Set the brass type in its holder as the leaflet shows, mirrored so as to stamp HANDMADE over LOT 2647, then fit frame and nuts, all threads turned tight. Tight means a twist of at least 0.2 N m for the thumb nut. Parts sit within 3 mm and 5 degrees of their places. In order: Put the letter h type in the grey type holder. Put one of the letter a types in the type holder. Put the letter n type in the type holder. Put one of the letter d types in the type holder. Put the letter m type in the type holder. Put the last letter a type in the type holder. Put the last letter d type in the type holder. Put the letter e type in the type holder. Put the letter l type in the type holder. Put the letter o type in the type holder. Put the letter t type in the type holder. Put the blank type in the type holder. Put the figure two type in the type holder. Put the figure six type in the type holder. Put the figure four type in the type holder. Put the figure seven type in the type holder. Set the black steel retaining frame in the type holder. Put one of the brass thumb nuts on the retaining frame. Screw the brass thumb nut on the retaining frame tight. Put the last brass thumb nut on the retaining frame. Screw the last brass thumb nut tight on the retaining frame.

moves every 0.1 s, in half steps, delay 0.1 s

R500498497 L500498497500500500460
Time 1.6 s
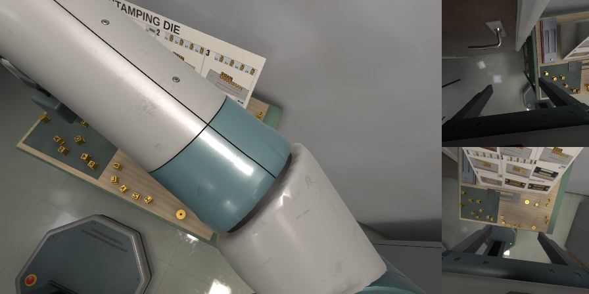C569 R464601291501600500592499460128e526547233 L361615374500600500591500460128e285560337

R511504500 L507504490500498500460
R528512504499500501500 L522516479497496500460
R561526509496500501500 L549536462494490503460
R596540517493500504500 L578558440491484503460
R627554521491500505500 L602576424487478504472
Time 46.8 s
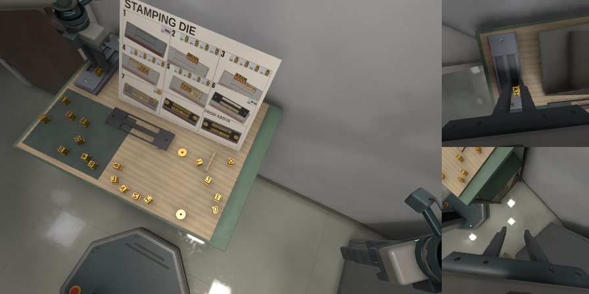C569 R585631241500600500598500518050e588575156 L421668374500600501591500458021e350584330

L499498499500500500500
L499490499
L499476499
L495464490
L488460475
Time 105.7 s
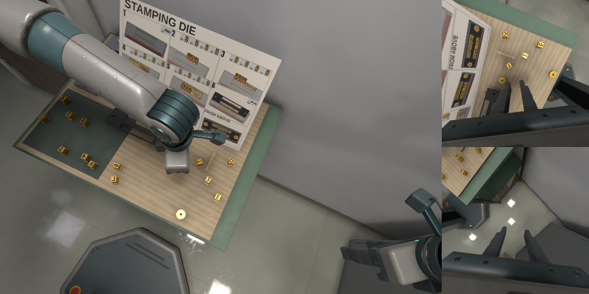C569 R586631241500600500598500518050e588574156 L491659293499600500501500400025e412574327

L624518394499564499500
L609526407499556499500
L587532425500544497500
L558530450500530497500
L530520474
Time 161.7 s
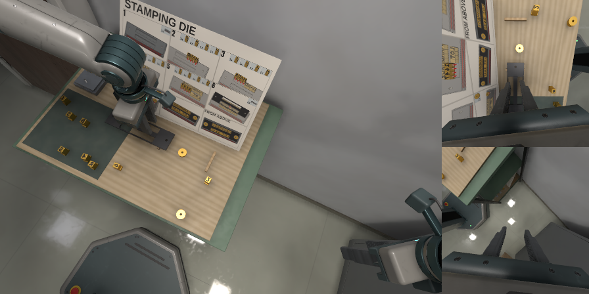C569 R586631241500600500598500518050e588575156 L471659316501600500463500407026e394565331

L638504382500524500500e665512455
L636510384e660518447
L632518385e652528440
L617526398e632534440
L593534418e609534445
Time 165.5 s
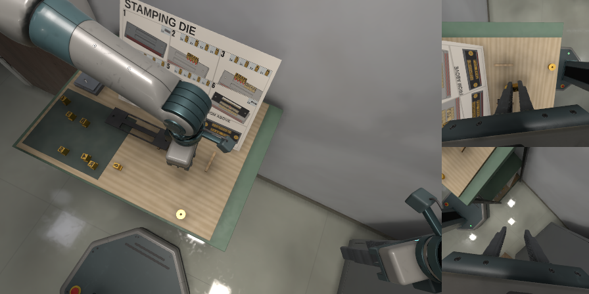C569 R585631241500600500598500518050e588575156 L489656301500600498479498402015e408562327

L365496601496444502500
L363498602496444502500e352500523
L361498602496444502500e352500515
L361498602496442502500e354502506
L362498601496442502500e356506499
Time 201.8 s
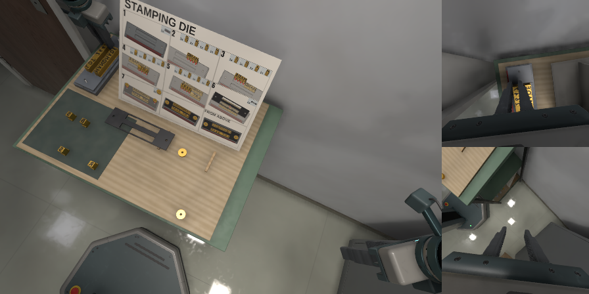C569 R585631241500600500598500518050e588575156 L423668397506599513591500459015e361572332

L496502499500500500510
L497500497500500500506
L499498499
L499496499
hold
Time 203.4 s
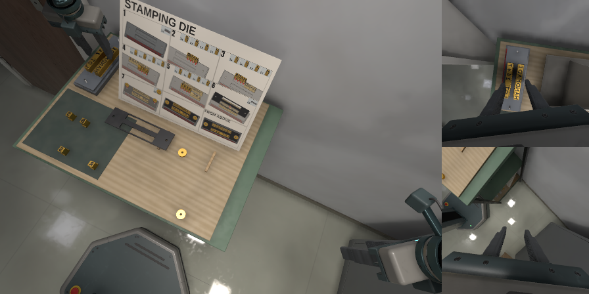C569 R585631241500600500598500518050e588575156 L422660378501599510600500491061e352563329

L514496333489414498500e483498495
L541498342489414498500
L575500359489414495500
L605504376489414495500
L625512390490416493500e611504522
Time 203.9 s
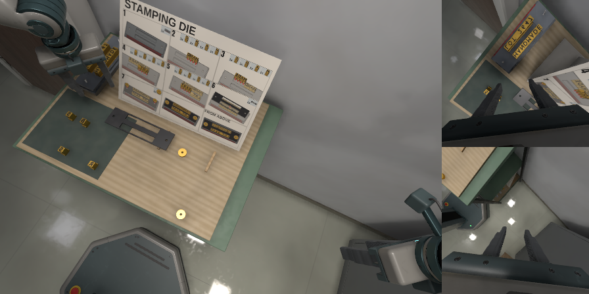C569 R585631241500600500598500518050e588575156 L426659347499600504588499548074e349561328

L631520401491418492500e619504519
L620528415493426493500
L595534433494440492500
L564530455497460494500
L533520473498478496500
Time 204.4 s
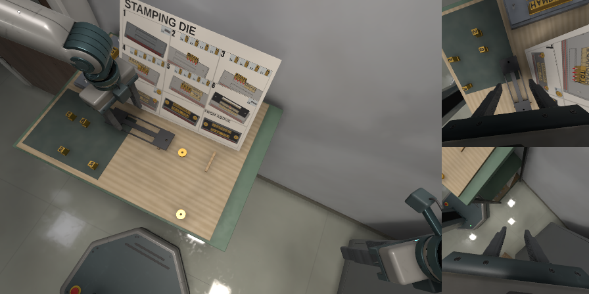C569 R586631241500600500598500518050e588575156 L452664327502600499549500587074e373563332

hold
hold
L500500497
hold
hold
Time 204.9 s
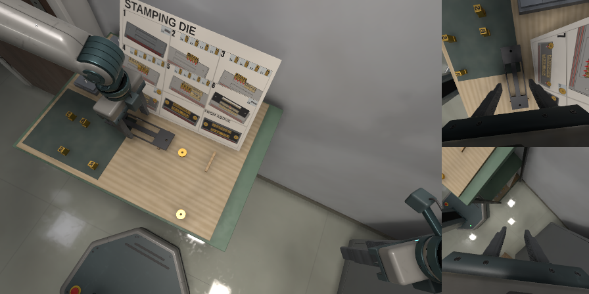C569 R586631241500600500598500518050e588575156 L455666325503600499543500590074e375564332

hold
hold
hold
L494500500
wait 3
L497498500
hold
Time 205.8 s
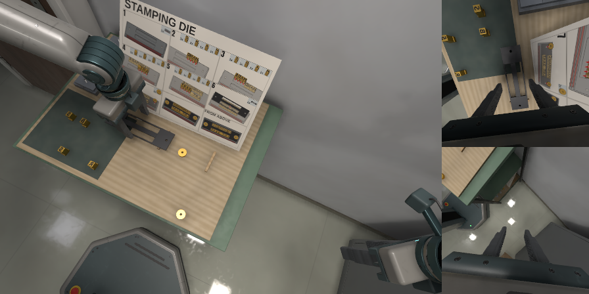C569 R586631241500600500598500518050e588575156 L455666325503600499543500590074e375564332

hold
L497502500500498500500
L497508503
L497522503
L496534502
L497540500
L497538500
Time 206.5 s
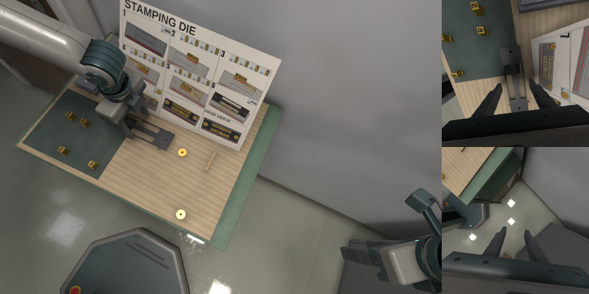C569 R586631241500600500598500518050e588575156 L455670326503600498542500591074e375566333

L499528499
L499518499
L499510499
L497504500500500500460
L497502500500500500460
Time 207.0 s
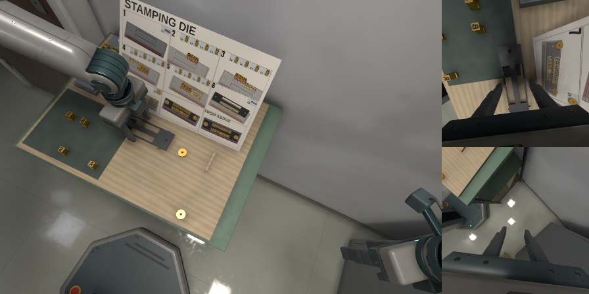C569 R586631241500600500598500518050e588575156 L455675326503600498542500591074e376569333

L497500500499500499460
L499500499501500499490
L499496499501500499490
L499486499500500500490e501486499
L499470499
L499450499
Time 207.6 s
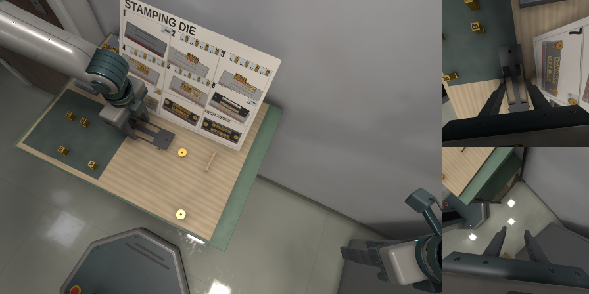C569 R586631241500600500598500518050e588575156 L455675326503600499542500591059e376569333

L494436500500502500500
L480432509500512500500
L464438524500526500500
L435448546500548500500e432482494
L409458565501570501500e411486490
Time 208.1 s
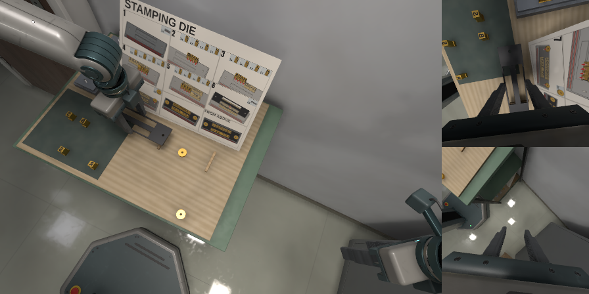C569 R586631241500600500598500518050e588575156 L453664327503600498547500588059e372563332

L388466582501584501500e399498488
L380474593501594501500e399506485
L385484606501598501500e415514486
L396492617503600503500e435518488
L419498630504600501500e466524495
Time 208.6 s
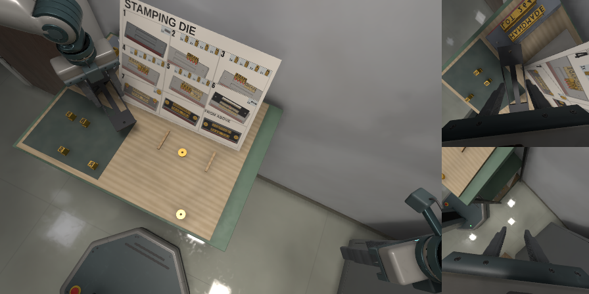C569 R585631241500600500598500518050e588575156 L433658343502600497587500550059e353562329

L442502641504600501500e497526503
L464508647504598501500e526532510
L477512645506594500500e546532515
L484520622506578500500
L489522591504560498500
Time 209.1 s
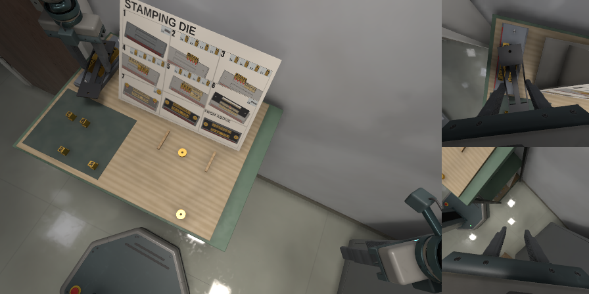C569 R585631241500600500598500518050e588575156 L421660373500600498598500479059e353569330

L493516554503536500500
hold
L500500508503508500500
hold
hold
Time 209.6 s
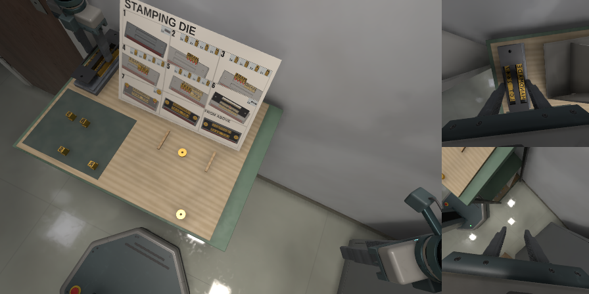C569 R585631241500600500598500518050e588575156 L420663383500600500591500459059e355572331

hold
hold
hold
hold
L500496497
hold
L501496499
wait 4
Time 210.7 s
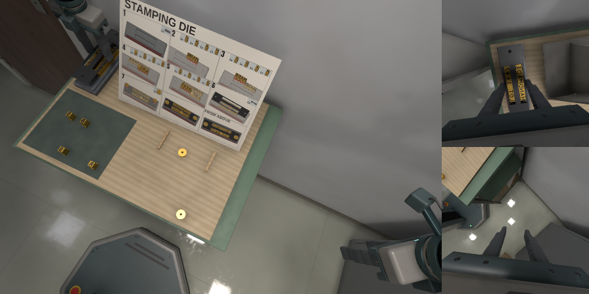C569 R585631241500600500598500518050e588575156 L421663383500600500591500459059e356572331

L497500497
L497504497
L497508497
L497510497
L497512497
L500512497
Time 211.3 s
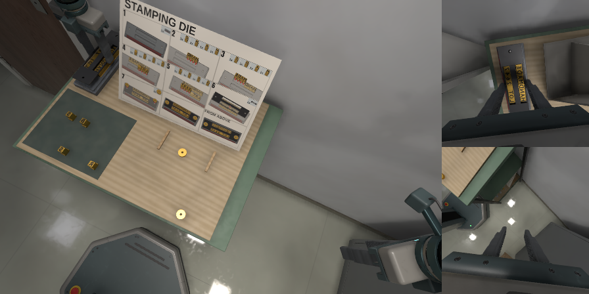C569 R585631241500600500598500518050e588575156 L420665383500600500591500459059e356573331

L500512497
L499512499
L499514499
L497512497
L497512497
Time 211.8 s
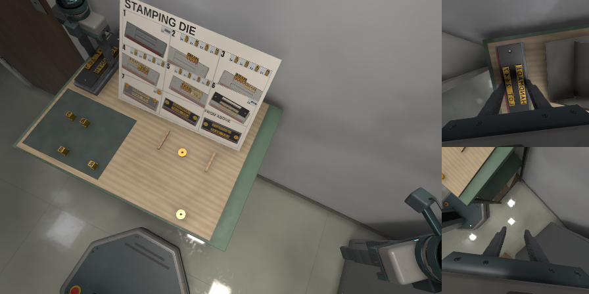C569 R585631241500600500598500518050e588575156 L421668383500600500591500459059e356575332

L497510497
L497508497
hold
hold
L499496499
hold
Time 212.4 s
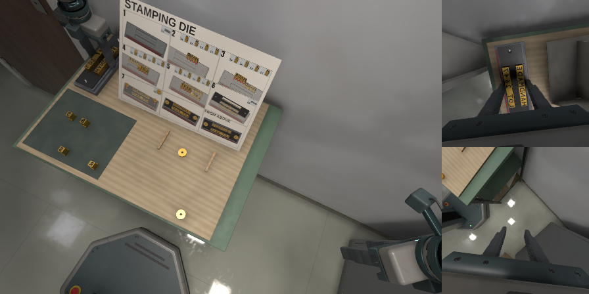C569 R585631241500600500598500518050e588575156 L420670383500600500591500459059e357576332

hold
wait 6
L499498499500500500510
L499498499500500500507
hold
hold
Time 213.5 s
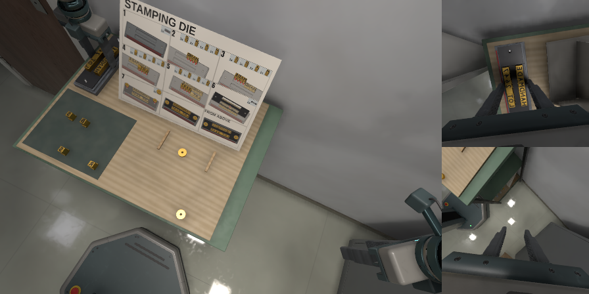C569 R585631241500600500598500518050e588575156 L421670383500600500591500459066e357576332

L497496497
L497486497
L497474497
L499462499
L498458487
L496460469
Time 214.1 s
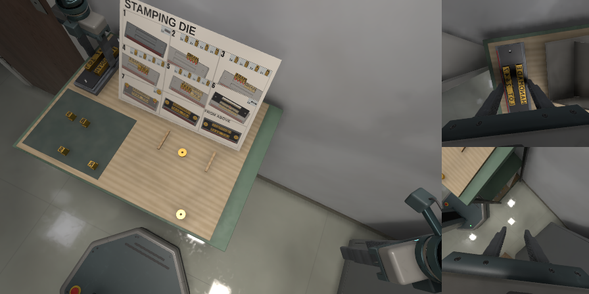C569 R585631241500600500598500518050e588575156 L420667383500600500591500458066e356574331

L492466435
L489472397e449468485
L488476366500500500472
L489482345
L504488337497500500500
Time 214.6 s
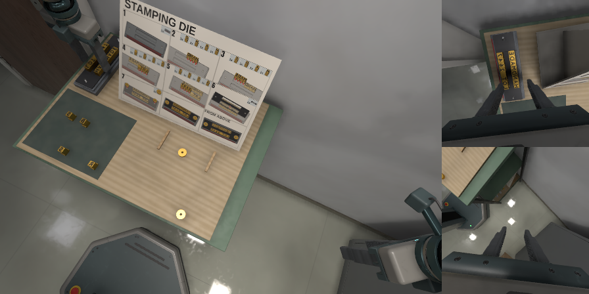C569 R585631241500600500598500518050e588575156 L419660366500600501591500459051e345568328

L530494339
L566496353e537486510
L599498374e584484521
L627498394e623484527
L641500408
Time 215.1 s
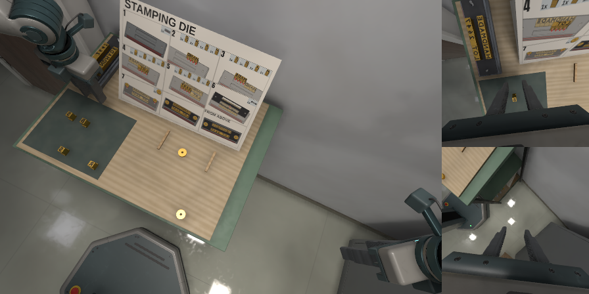C569 R585631241500600500598500518050e588575156 L430659338500600501591500459038e352565330

L647498413
L647500416
L649500417e660504505
L649504420e661504495
L647512422e661512486
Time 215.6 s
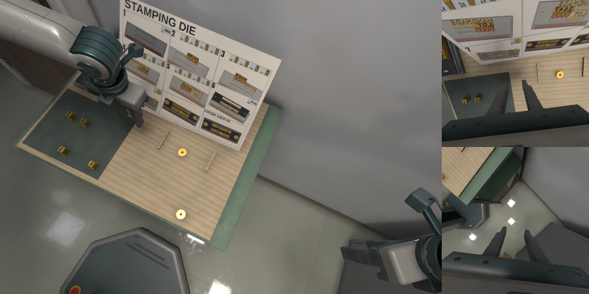C569 R586631241500600500598500518050e588575156 L456659323499600500591501459038e376565332

L643524423e658522478
L626534429
L601540444
L567538461
L536524479
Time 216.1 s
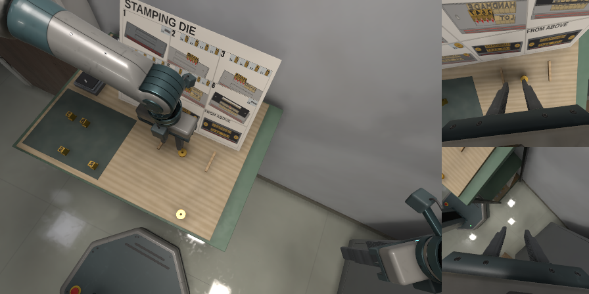C569 R586631241500600500598500518050e588575156 L483664309499600500591501459038e406568329

hold
hold
hold
hold
hold
hold
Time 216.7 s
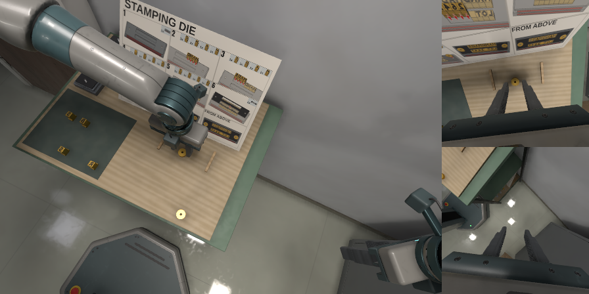C569 R586631241500600500598500518050e588575156 L488667307500600500591500459038e411571327

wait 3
L496498499
hold
hold
L497498500
hold
L497498500
hold
hold
L497502500
L499508501
L499518501
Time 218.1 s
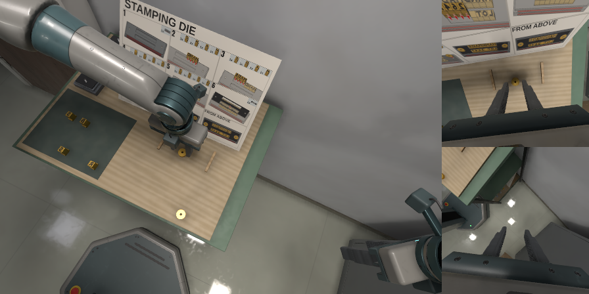C569 R586631241500600500598500518050e588575156 L488668307500600500591500459038e410571328

L497528500
L499534499
L497534497
L499528499
L497518500
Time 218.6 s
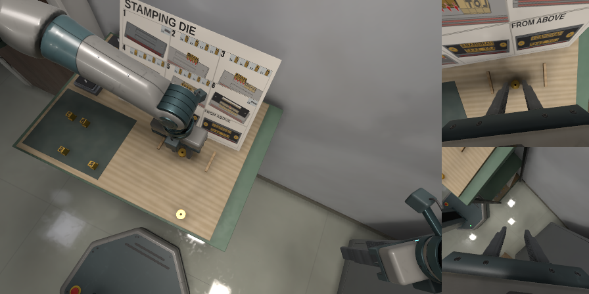C569 R586631241500600500598500518050e588575156 L488674307500600500591500459038e411575328

L497510500
L496504499501500499462
hold
hold
L499500499500500500500
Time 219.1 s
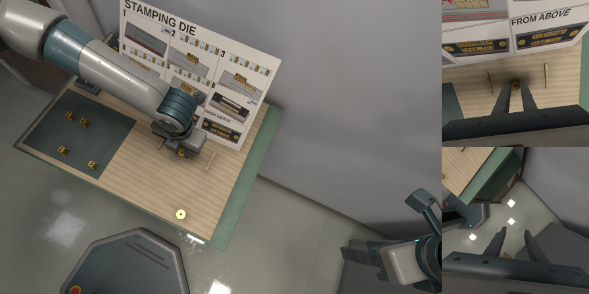C569 R586631241500600500598500518050e588575156 L488675307500600500591500459024e411576328

L499496499
L499486499e508490497
L499472499
L497454500
L494444500500498500500
L479440511500490500500
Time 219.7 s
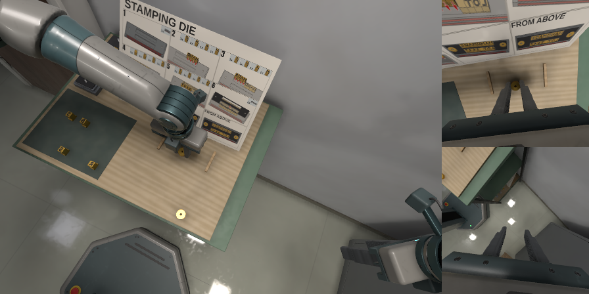C569 R586631241500600500598500518050e588574156 L488671307500600500591500459024e411572328

L458442527500478500500
L424448552500456500500e417462518
L393454573500438500500e389464522
L370464589499424501500e365470521
L357474597499418501500e355482518
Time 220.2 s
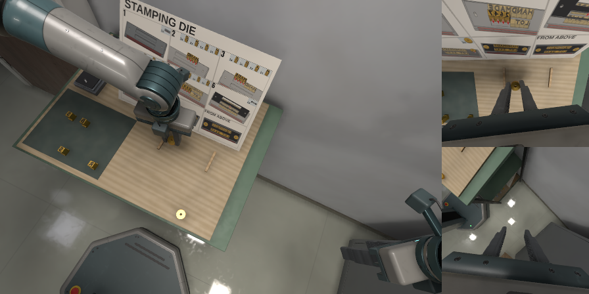C569 R586631241500600500598500518050e588574156 L477661316500600500598500482024e394565331

L352484600499414501500e353488511
L351492601500412500500e354496503
L351496601500412500500e357496495
L349498603500412500500
L351500604500412500500
